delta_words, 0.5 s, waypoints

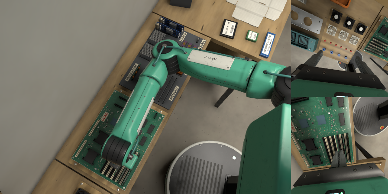R -87 910 94, 0 100 0, 88 0 -48, 2. L -172 758 -198, 0 100 0, 27 0 96, 110. Base. Camera 981, 0 94 35, 100 0 0

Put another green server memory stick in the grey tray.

R right 83 up 4 away 171 tipaway 0 close 2 L away 1 tipaway 0 B500500500
